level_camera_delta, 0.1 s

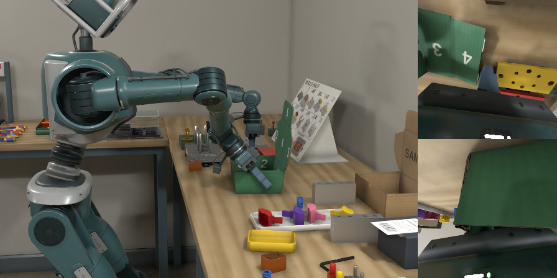R 174 503 1673, 67 73 -15, 0 20 98, 19. L 157 508 2044, 0 99 -12, 0 12 99, 0. Base. Camera 1386, 0 21 98, 100 0 0

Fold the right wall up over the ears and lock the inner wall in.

R499508499500500500494 L501501500500500500501 B500500500
